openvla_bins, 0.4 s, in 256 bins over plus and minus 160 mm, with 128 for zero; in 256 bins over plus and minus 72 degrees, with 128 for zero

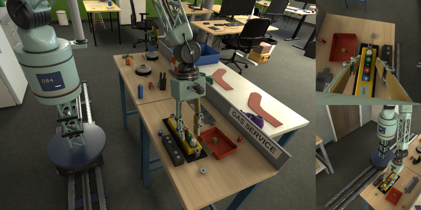R 139 118 776, 9 94 32, -93 20 -32, 63. Camera 646, 5 -78 -62

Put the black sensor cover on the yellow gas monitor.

125 110 110 128 128 128 91
